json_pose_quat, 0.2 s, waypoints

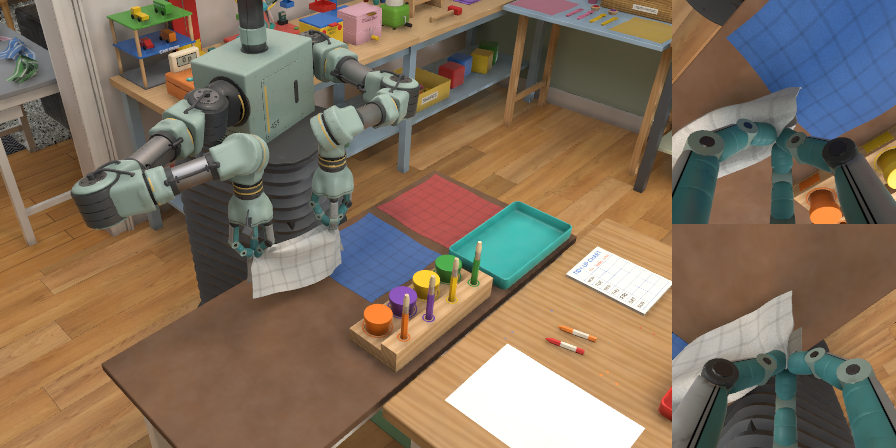R 283 -386 145, 0 0 -100, -99 -11 0, 2, tips 0 -6 145, 7 8 143, -8 7 142. L 369 -209 145, 0 1 -100, 41 91 1, 1, tips 0 1 145, 12 -8 143, -7 -6 143. Base. Camera 1032 -1212 1009, -44 68 -59, 84 54 -1
{"right": {"position": [0.283, -0.386, 0.145], "rotation": [0.001, -0.745, 0.667, 0.000], "gripper": 0.002, "thumb": [0.000, -0.006, 0.145], "index": [0.007, 0.008, 0.143], "middle": [-0.008, 0.007, 0.142]}, "left": {"position": [0.369, -0.209, 0.145], "rotation": [0.000, -0.207, -0.978, -0.003], "gripper": 0.001, "thumb": [0.000, 0.001, 0.145], "index": [0.012, -0.008, 0.143], "middle": [-0.007, -0.006, 0.143]}, "base": [0.000, 0.000, 0.000]}

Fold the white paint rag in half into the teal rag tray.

{"right": {"position": [0.285, -0.383, 0.145], "rotation": [0.002, -0.743, 0.669, 0.001], "gripper": 0.006, "thumb": [0.000, 0.011, 0.134], "index": [-0.011, -0.006, 0.129], "middle": [0.008, -0.004, 0.131]}, "left": {"position": [0.371, -0.206, 0.145], "rotation": [0.001, -0.206, -0.978, -0.001], "gripper": 0.000, "thumb": [0.000, -0.011, 0.137], "index": [0.002, -0.001, 0.137], "middle": [0.004, 0.002, 0.136]}, "base": [0.003, 0.009, -0.008]}
